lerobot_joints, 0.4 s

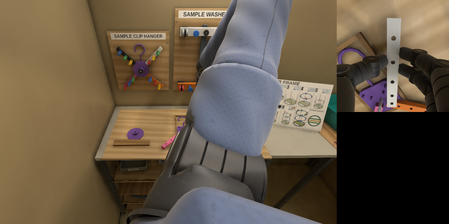R joints 12 126 -79 109 -20 16 -76, 187 -917 889, 1 -2 -100, -97 23 -2, 14, tips 0 -19 175, 15 17 178, -15 18 177. Torso joints 721. Base. Head -70 37. Camera 95 -106 1550, 27 -74 -62, -94 -34 0
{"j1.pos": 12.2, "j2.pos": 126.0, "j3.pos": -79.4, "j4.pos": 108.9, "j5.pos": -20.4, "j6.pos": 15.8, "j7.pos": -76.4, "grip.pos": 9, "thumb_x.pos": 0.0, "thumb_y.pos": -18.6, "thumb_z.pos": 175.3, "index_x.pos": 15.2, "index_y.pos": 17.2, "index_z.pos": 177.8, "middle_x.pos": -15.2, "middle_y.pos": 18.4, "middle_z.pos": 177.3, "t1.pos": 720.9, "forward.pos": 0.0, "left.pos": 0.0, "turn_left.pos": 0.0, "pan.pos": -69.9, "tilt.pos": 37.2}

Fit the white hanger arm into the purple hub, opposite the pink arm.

{"j1.pos": 14.0, "j2.pos": 125.2, "j3.pos": -79.4, "j4.pos": 109.2, "j5.pos": -22.6, "j6.pos": 15.8, "j7.pos": -65.2, "grip.pos": 0, "thumb_x.pos": 0.0, "thumb_y.pos": 2.3, "thumb_z.pos": 166.3, "index_x.pos": 15.2, "index_y.pos": -1.6, "index_z.pos": 169.9, "middle_x.pos": -15.2, "middle_y.pos": 1.0, "middle_z.pos": 170.5, "t1.pos": 720.9, "forward.pos": 0.0, "left.pos": 0.0, "turn_left.pos": 0.0, "pan.pos": -69.8, "tilt.pos": 37.3}
